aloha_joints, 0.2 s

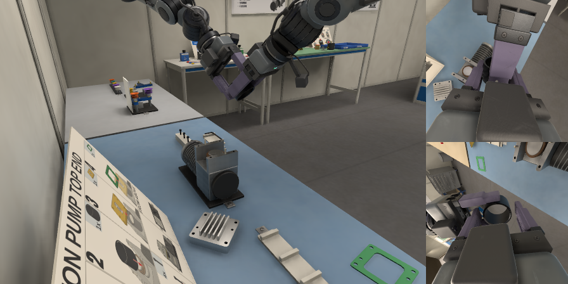R joints 69 49 -105 130 -29 -14 151, 290 -5 276, 0 71 -71, 0 -71 -71, 76. L joints 70 48 -108 129 -27 -14 61, 290 2 270, 0 -71 -71, -100 0 0, 56. Torso joints 656. Base. Camera 854 408 434, -67 -61 -42, -66 75 -3
[1.223, 0.835, -1.877, 2.259, -0.469, -0.245, 1.062, 0.59, 1.203, 0.854, -1.833, 2.273, -0.506, -0.240, 2.633, 0.81, 0.656, 0.000, 0.000, 0.000]

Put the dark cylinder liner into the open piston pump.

[1.223, 0.835, -1.877, 2.259, -0.468, -0.245, 1.061, 0.49, 1.197, 0.845, -1.833, 2.265, -0.501, -0.244, 2.629, 0.81, 0.656, 0.000, 0.000, 0.000]
